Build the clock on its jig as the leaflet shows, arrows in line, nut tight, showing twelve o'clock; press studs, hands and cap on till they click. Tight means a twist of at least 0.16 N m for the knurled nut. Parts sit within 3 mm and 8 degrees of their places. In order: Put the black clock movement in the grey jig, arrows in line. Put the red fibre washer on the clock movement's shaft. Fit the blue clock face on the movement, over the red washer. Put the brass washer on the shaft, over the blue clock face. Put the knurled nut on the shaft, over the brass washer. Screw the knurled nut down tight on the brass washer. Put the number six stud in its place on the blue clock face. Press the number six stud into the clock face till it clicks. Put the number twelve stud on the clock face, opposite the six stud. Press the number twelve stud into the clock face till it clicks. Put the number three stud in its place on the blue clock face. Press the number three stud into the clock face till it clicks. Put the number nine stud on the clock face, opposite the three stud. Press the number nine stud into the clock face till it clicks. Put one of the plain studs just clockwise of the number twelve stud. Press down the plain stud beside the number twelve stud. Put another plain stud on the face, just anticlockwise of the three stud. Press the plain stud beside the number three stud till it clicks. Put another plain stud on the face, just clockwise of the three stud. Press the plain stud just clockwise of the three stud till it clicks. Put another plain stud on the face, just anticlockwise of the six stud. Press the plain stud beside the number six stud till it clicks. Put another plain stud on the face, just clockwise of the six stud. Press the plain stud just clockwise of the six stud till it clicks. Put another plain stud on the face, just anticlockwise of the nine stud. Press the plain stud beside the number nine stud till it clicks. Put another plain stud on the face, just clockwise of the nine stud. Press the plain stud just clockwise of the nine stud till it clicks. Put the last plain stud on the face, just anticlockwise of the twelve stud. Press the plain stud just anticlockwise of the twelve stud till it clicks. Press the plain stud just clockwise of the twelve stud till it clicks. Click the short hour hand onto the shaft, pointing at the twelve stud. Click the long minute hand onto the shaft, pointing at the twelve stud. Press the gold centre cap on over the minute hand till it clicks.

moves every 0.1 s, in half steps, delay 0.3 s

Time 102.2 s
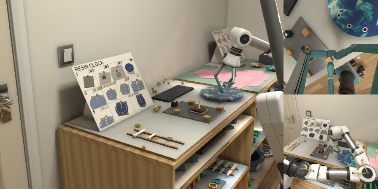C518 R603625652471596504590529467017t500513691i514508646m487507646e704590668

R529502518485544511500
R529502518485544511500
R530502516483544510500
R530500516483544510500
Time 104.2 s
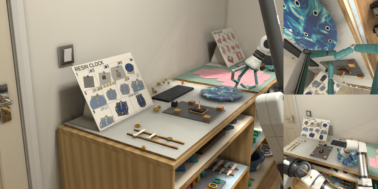C518 R626628669450586508487501401017t500513691i514508646m487507646e735612644

R529502518475540512500
R529502518475540512500
R531502519475540512500
R529502518475540512500
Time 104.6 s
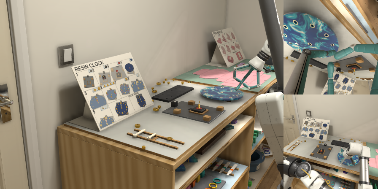C518 R631628673446584509465487407017t500513691i514508646m487507646e740615638

R529502518474540513500
R529502518474538513500
R527502517474536513500
R521500512482526509500
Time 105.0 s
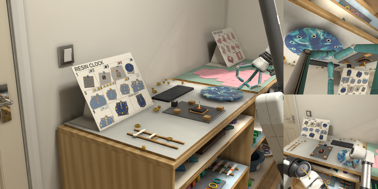C518 R635629676442581509447471421017t500513691i514508646m487507646e743617632

hold
hold
hold
hold
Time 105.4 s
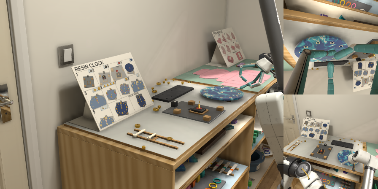C518 R639629679438578510435457438017t500513691i514508646m487507646e746618627

R509498504491512503500
R518500510483524508500
R526500515475532512500
R530502516472536512500
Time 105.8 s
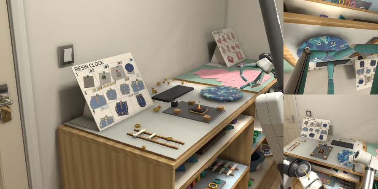C518 R640629680438578510434455440017t500513691i514508646m487507646e746618627

R529502518471536514500e511510474
R529504518469536513500e509512477
R529502518471536514500
R529506518469536513500
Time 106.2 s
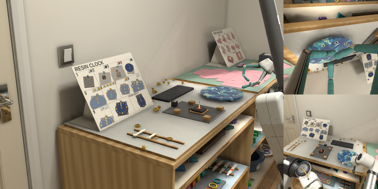C518 R644630682436576511428444459017t500513691i514508646m487507646e748618623

R529506518469534513500
R530506516469534513500
R527512517472532512500
R521518515476526510500e505512482
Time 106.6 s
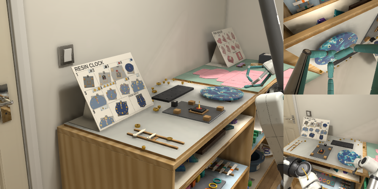C518 R648631686432573511427434485017t500513691i514508646m487507646e750620619

R516514509483518507500e502508489
Re502506494
hold
hold
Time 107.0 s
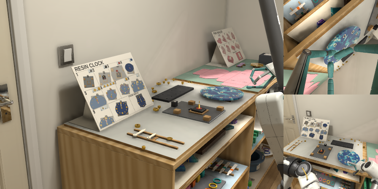C518 R652633689429570512430429508017t500513691i514508646m487507646e751620615

hold
hold
R499516497
R499536497e500516490
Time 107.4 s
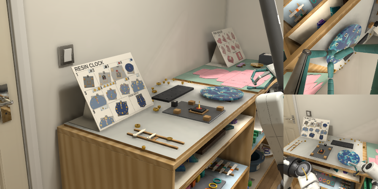C518 R653634689429569512432428512017t500513691i514508646m487507646e751620614

R501552496
R498554496
R489546498
R480536498
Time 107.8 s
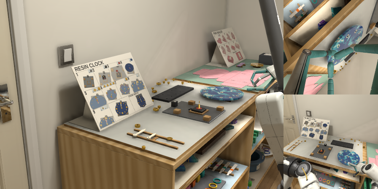C518 R653637689429569512432428511017t500513691i514508646m487507646e752621613

R467522502
R458510505e492498529
R453500504e491496535
R452496506e489496536
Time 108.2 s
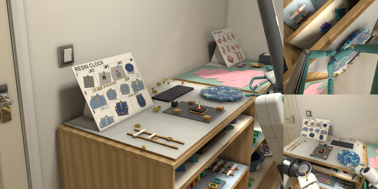C518 R651645689429569512432428512017t500513691i514508646m487507646e752623611

R456498504e489492534
R458498505e486496534
R464496502
R470494501
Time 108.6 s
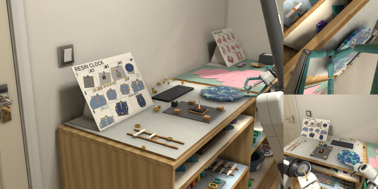C518 R644646691429569512432428512017t500513691i514508646m487507646e751622616

R474496502
R477496501
R483496500
hold
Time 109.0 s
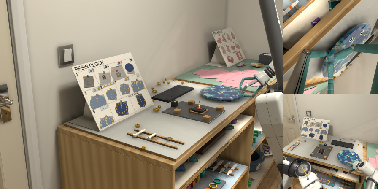C518 R638646691429570512431428512017t500513691i514508646m487507646e749621620

hold
hold
Rt500501500
hold
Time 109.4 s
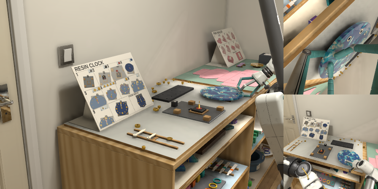C518 R635646692429569512432428512016t500512691i514508646m487507646e748620623

Rt500502500
Rt500502499
hold
Rt500502498
hold
Rt500501498
Rt500500499
Rt500499500
Rt500499501
Rt500518488
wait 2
Rt500512492
Rt500511493
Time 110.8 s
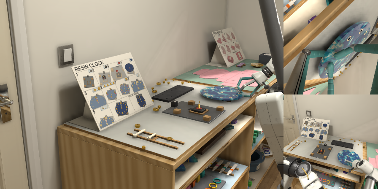C518 R635646692429569512432428512018t500515689i514508646m487507646e748620623

Ri500499501
hold
hold
hold
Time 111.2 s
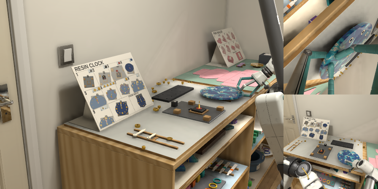C518 R635646692429570512431428512022t500519686i514509645m487509645e748620623

hold
hold
hold
R502492497
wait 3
R499486497
R499478497
R499470497
R501468496
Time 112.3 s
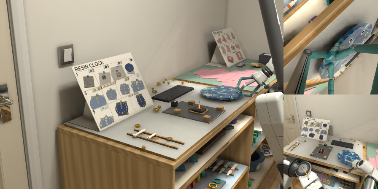C518 R635646692429570512431429512022t500519686i514509645m487509645e748620623

R501472496
hold
R502488497502500504500
hold
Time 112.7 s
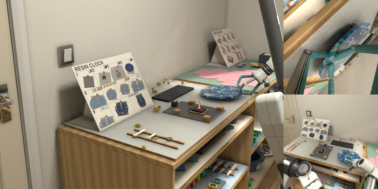C518 R635643692430570512431429512021t500518687i514509645m487509645e748619624

hold
R499494497
R496478495501498503500e493506510
R492450490501496503500e488500521
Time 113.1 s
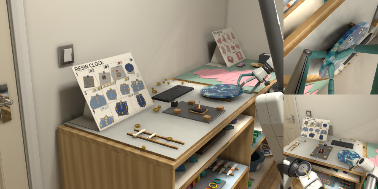C518 R635641692429570512431428511021t500517688i514509645m487509645e748618624

R481428475501490503500e483490532
R461424454500482500500e480484542
R444438437500474500500e473480550
R431460423500470500500e470486550
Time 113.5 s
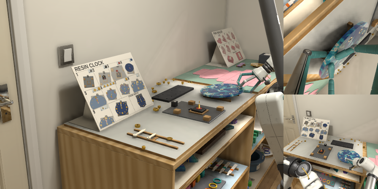C518 R635639692429570511431428511020t500516688i514509645m487509645e747619625

R426478417499466502500
R424488416498466503500
R424492413497464505500
R424496413498466506500e468486543
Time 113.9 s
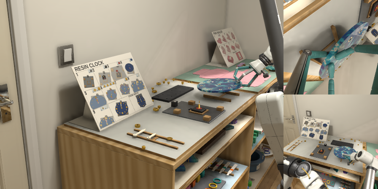C518 R627629683429571503429429503020t500517688i514509645m487509646e744616632

R424496413497466508500e467490548
R425494415499466509500e465490547
R425496415498466511500e463486547
R424498416498466511500e462484549
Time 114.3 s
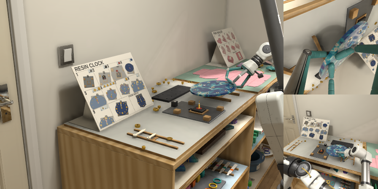C518 R615629669430570488430429490020t500516688i514510645m487510646e739612640

R427496416498466513500
R429498417497468515500
R436504427497472515500
R447514439496478512500
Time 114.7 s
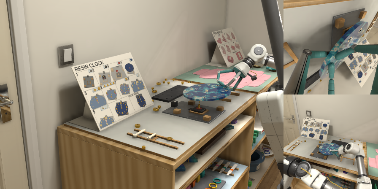C518 R602628655431568474436426478020t500516688i514510645m487510645e732610648

R465516459497484508500
R481510475498492506500
hold
hold
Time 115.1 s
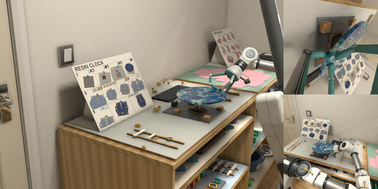C518 R591629642432563462445423469020t500516688i514509645m487510645e725606655

R502496497498500503500
hold
hold
R501500496498500503500
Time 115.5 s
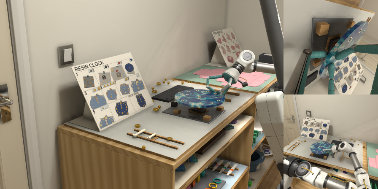C518 R589631639433562460448422467020t500516688i514509645m487510645e724606656

R501506496497502505500
R501510496495502507500
R501512496
R501514496497500505500
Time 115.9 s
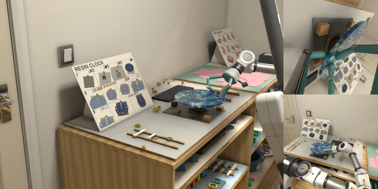C518 R589631639433561459448421468020t500516688i514509645m487510645e724606656

R501516496
R501516498
R501516498499500502500
R501516498
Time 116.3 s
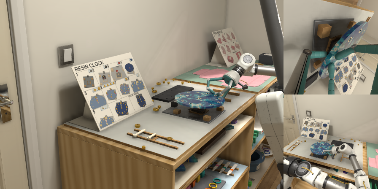C518 R589634639431559459449420469020t500516688i514509645m487510645e726607655

R499518497
R501518496
R501516496
R502516497
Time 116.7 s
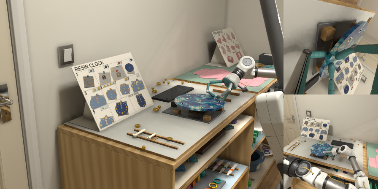C518 R589637639431559458449419470020t500516688i514509645m487510645e726607654

R501514498
R501510498
hold
hold
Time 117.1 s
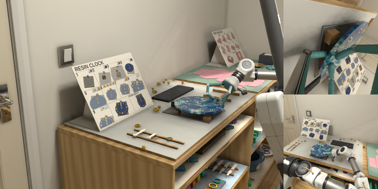C518 R589641639431559458449419470020t500516688i514509645m487510645e727607654

R501496496
hold
hold
hold
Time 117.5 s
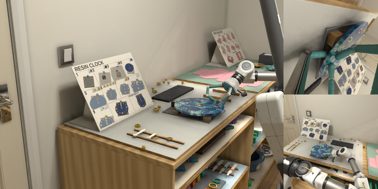C518 R589643639431559458449419470020t500516688i514509645m487510645e727607654

hold
R501496496
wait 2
Rt500488506
Rt500482509
Rt500480509
R501500498501500498500t500489505
R501504498t500496502
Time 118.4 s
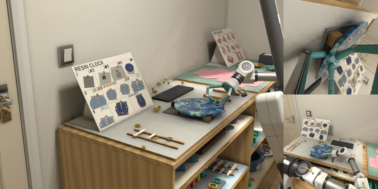C518 R589643638431559458449419470019t500514689i514509646m487509646e727607654

Rt500502498
Rt500507496
Rt500510493
Rt500510494
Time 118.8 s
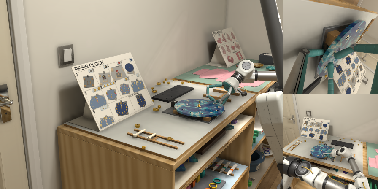C518 R589642638431559459449419469011t500504695i514508646m486508646e727607654

Rt500504498
Rt500502501
Rt500499503
Rt500497504
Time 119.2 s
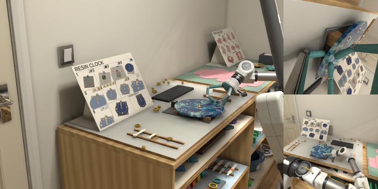C518 R589643639431559458449420469016t500512689i514508646m486508646e727607654

Rt500496503
R509498501t500498501
R522498510t500501498e516514484
R537498521t500503495
R543498525t500503495
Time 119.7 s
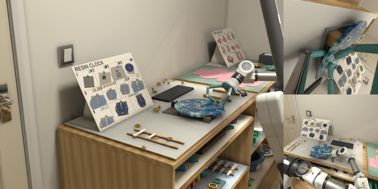C518 R589643639431559458449419469014t500509694i514508646m486508646e727607654

R548496526t500502499
R551496525t500501501
R548492526501500498500t500502503
R545482523502500497500t500503502
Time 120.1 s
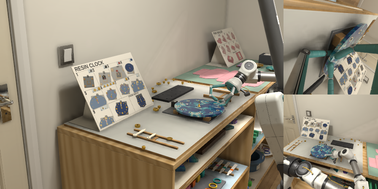C518 R594643642431559459449419470016t500511689i514508646m486508646e730609651

R532460517505500489500
R518428510511500481500t500503498e477490526
R499412497517498473500t500500498e451478554
R484412489519498469500t500498498
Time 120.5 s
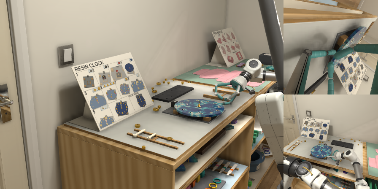C518 R602642646431560459449420469017t500513693i514508646m486508646e735610645

R472428481520500468500
R464444475520500468500t500499500
R459456472521500466500
R454466468521500466500
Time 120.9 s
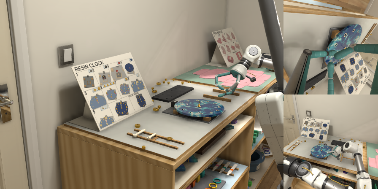C518 R603630647441572464438431463017t500513691i514508646m486508646e729608652

R451472469521502466500
R451476466521502466500e379432555
R451478466520500468500
R449478465520500468500
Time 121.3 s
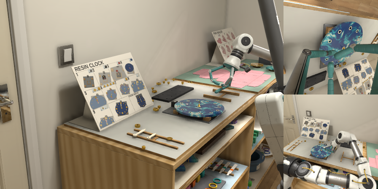C518 R597624644456586473427449456017t500513691i514508646m486508646e712599665

R451480466520500468500
R449480465521500466500
R451480466522500469500
R452480467522500469500
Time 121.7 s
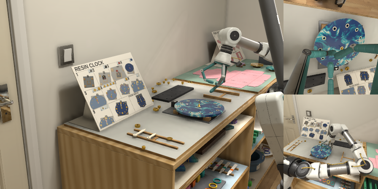C518 R590622639473595483419468451017t500513691i514508646m486508646e691587673

R457484470518500474500e398430483
R467486475513500477500e424436479
R478490482510500485500e450452480
R490494490506500492500e476474489
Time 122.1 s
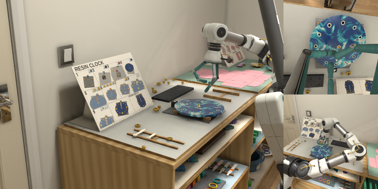C518 R583619635491599494415489449017t500513691i514508646m486508646e669576675

Re492494497
hold
hold
hold
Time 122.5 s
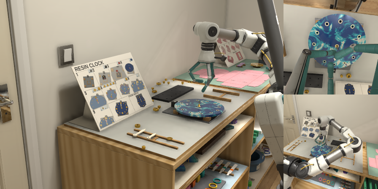C518 R580618633500600500414500449017t500513691i514508646m486508646e658566671

hold
Rt500499501i500500501m500500501
Rt500485507i505503515m495503515
Rt500450515i525514540m475514540
Rt500417512i552530549m448530549
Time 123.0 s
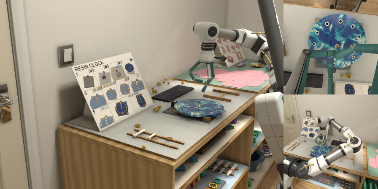C518 R580618633500600500414500448017t500513691i514508646m486508646e658566671

Rt500424504i560535534m440535534
Rt500443493
Ri518511501m482511501
hold
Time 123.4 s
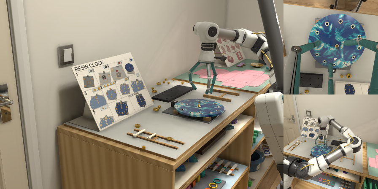C518 R580618633500600500414500448108t500443707i554531695m446531695e658566671

hold
Rt500502499i498499499m502499499
Rt500510502i491494503m510494503
Rt500523506i480488506m520488506
Rt500523505i480488505m520488505
Rt500523504i480489504m520488504
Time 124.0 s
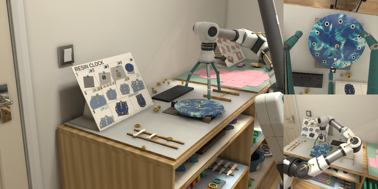C518 R580618633500600500414500448175t500404699i583548700m417548700e657566671

Rt500523502i480488502m520488502
Rt500523501i480488501m520488501
Rt500520500i481489500m519489500
Rt500515499i485492499m514492499
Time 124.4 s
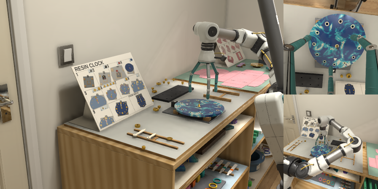C518 R580618633500600500414500448126t500431705i561535705m440535705e657566671

Rt500511498i489494498m511494498
Rt500508497i492496497m508496497
Rt500507497i493496497m507496497
Rt500508497i494496497m506496497
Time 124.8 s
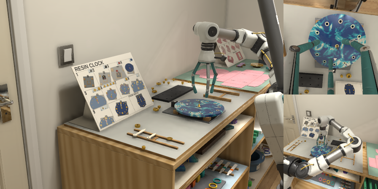C518 R580618633500600500414500448071t500459706i537521706m464521706e657566671

Rt500508497i493496497m506496497
Rt500506497i495497497m505497497
hold
hold
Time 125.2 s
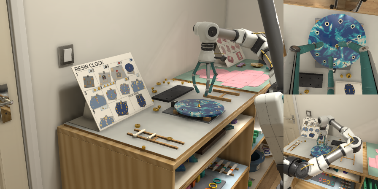C518 R580618633500600500414500448048t500470702i526515702m474515702e657566671

R501498498
hold
hold
R487502477500494500500t500487486i511506485m489507485e491490496
R474508453500486500500t500493470i506503470m494504470e470476487
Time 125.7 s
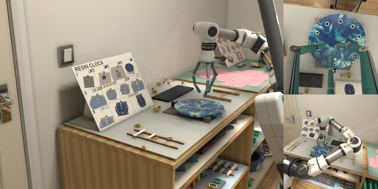C518 R580618633500600500414500448036t500476699i521512699m479512699e658566671

R456514423500476500500t500497471i503502471m497502471e443468480
R445520404500468500500t500508483i496498483m504497483
R437524391500464500500t500502499i499500499m501499499
R434526384500464500500t500510495i489494494m511494494
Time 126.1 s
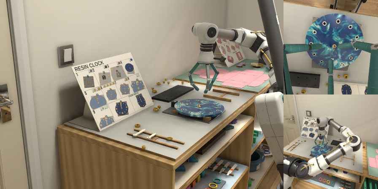C518 R578619629500600499417500445048t500468677i526514677m474515677e656564670

R431524382500462500500t500502499i498499499m502499499
R432524380499462502500t500509495i491495495m509495495
R432526383499462502500t500498502i503502502m497502502
R432526383499462502500
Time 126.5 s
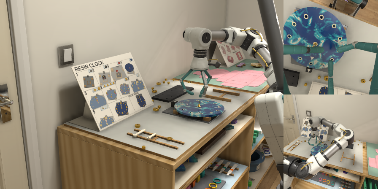C518 R568623613500600500429500430031t500477666i519511666m481511666e640560666

R432526383499462502500e394500439
R432526383501462503500i502501501m498501501
R432526383501462503500
R432526383500462500500
